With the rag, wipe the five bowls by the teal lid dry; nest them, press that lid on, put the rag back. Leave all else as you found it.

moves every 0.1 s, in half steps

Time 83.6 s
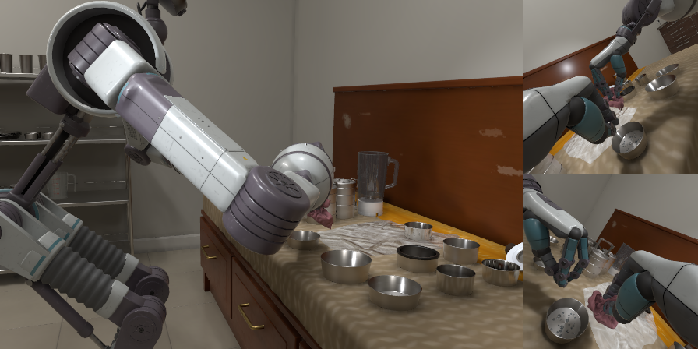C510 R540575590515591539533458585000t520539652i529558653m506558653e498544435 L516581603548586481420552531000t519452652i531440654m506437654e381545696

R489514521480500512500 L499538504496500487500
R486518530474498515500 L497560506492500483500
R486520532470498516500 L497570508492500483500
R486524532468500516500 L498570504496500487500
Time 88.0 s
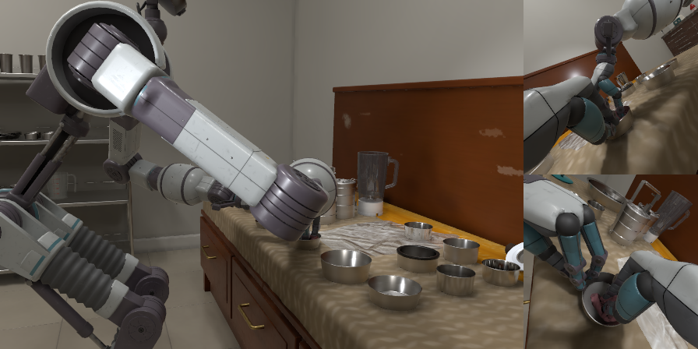C510 R534608600494600502536500593000t520539652i529558653m506557652e510547461 L516601604559577478428563528000t518452652i532440654m506436655e366561679

R489506525 Lt501498500
R477508519
R472508511 Li500498500
R472508496
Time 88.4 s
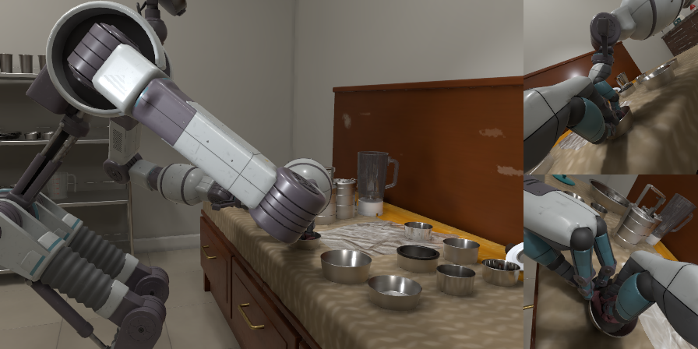C510 R530608603495600502536500593000t520539652i529558653m506557652e509549464 L516601604559577478428563528000t518452652i532440654m506436655e366561679

R477508487
R487508478
R497508473
R513508476
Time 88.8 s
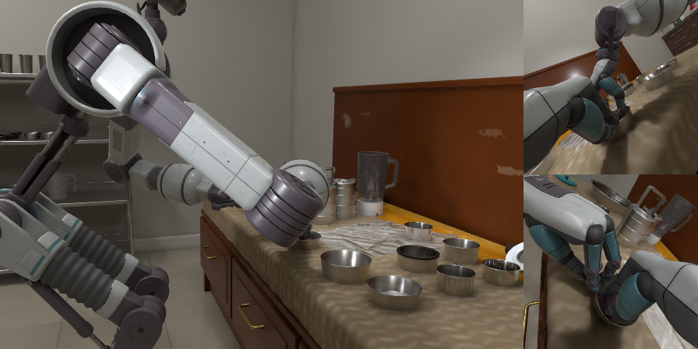C510 R527608600495600502536500593000t520539652i529558653m506557652e507549460 L516601604559577478428563528000t518452652i531441654m506436655e366561679

R523508481
R523508497
R517504510
R508488513e513490512
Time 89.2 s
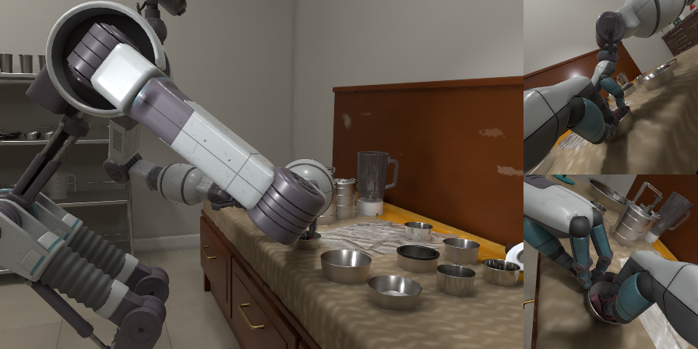C510 R531608599494600502536500593000t520539652i529558653m506557652e508548460 L516601604559577478428563528000t518452652i531441654m506436655e366561679

R503466510e516482504
R501438506e518474500 Li501497501
R503420504e522468501
R506414499502500500500e521464495
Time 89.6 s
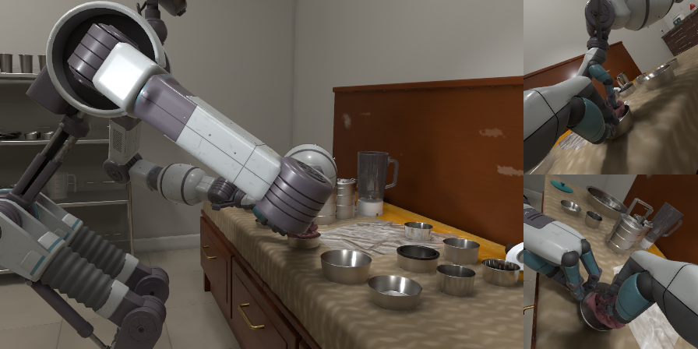C510 R531596600495600502536500593000t520539652i529558653m506557652e512543460 L516601604559577478428563528000t518452652i532440654m506437655e366561679

R511416493506500497500e514468484 L502500500
R514430486515500492500e499482464 L500482500
R515448478522500489500 L500456500499500504500
R514466474526500487500 L500428500503500510500i500495500m500499499
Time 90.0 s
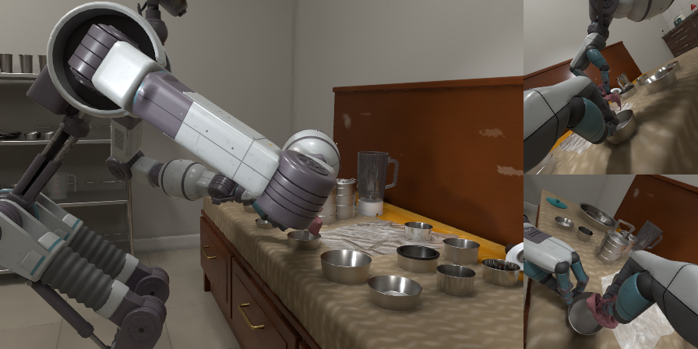C510 R535580597501599514536486592000t520539652i529558653m506557653e512539453 L516595604558579478426562528000t518452652i532440654m506438654e367558682

R512476473528500485500 L502414500506500515500i500495500e564424583
R511484475528502485500 L500426500508500517500i500495500e567424577
R513486476528502485500 L498446500506500515500i500496500
R511488479524500487500 L498472500503500508500i500496500
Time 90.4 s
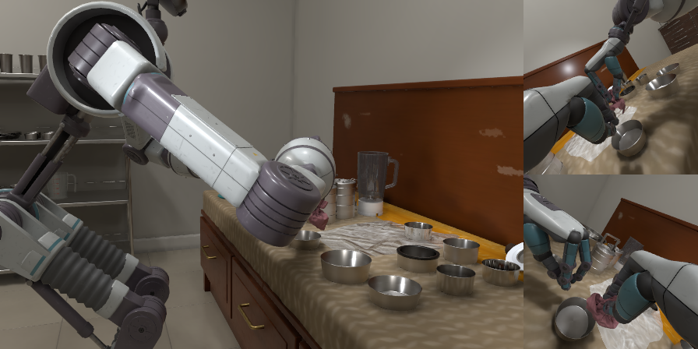C510 R538576593512594533534465587000t520539652i529558653m506557653e503543441 L515581604549585481420552531000t518452652i531440654m506437654e380544696

R506492485520500488500 L500488500i501496500
R503496492 Li501496500
Li501496500
Li500496500
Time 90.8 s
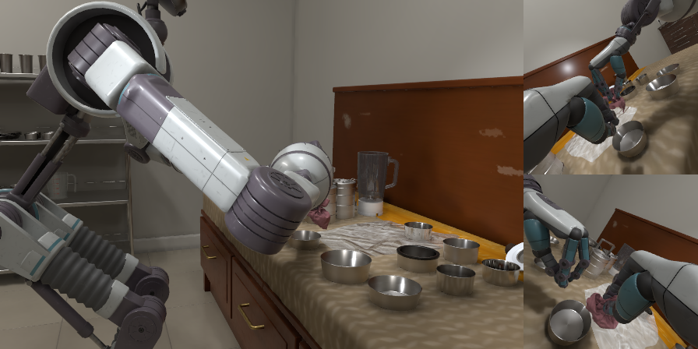C510 R539575592515591539533458585000t520539652i529558653m506557653e499545436 L515580604548586482420552531000t518452652i531440654m506437654e381543697

Li500496500
Li500496500
Li501496500
Li501496500
Li501496500
Li501496500
Li500496500
Li500496500
Li500495500
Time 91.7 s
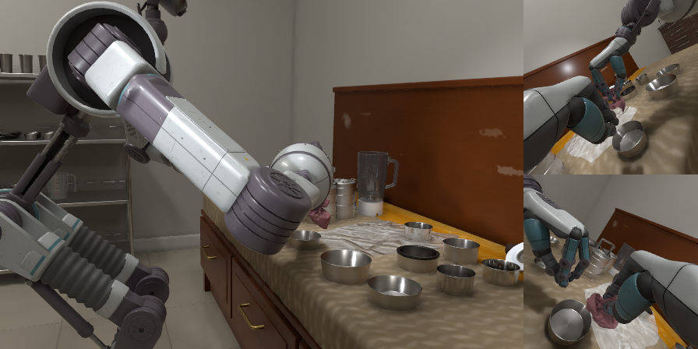C510 R539575592515591539533458585000t520539652i529558653m506557653e499545436 L515580604548586482420552531000t518452652i531440654m506437654e381543697

R502500488500504500500 L505500491500504500500
R506500467500508500500 L514500474500510500500i501497500
R514500437500516500500 L526500453500516500500e557516499
R521498414502522500500 L535498434500522502500t502489497i499507498m500503499e576526492
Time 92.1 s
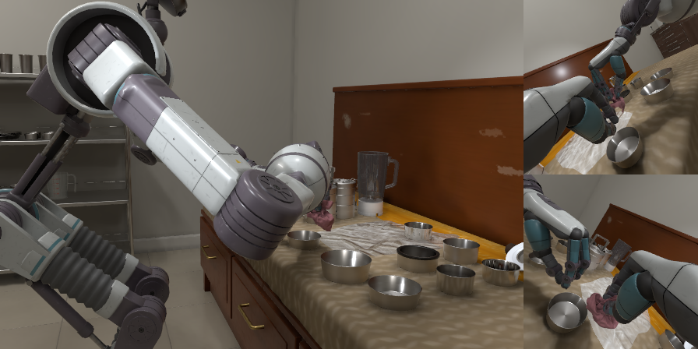C510 R541575582518591538540458582000t520539652i529558653m506557653e495545431 L519581597547586478423552537000t519451652i532435655m506437654e387545697

R523500398502528500500 L540498425500526502500t503479492i498514494m501507497e587532485
R524498394500528498500 L543496419500530500500t504475490i498516493m501508496e588538477
R524500394500528500500 L543498417500530500500t503483493i499511495m501506497e592534474
R524498396500528500500 L543496417500530500500t502492497i499505498m500503499e603516481
